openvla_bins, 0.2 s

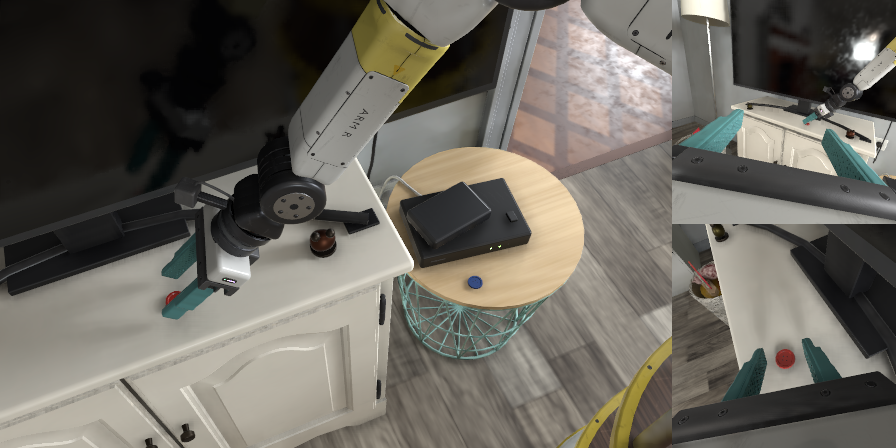R -218 89 830, -64 52 56, -17 -81 57, 51. L 102 329 397, -78 -44 44, 62 -57 54, 110. Camera 1467, -4 -57 -82

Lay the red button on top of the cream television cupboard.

149 111 117 128 128 132 118 128 128 128 128 128 128 255
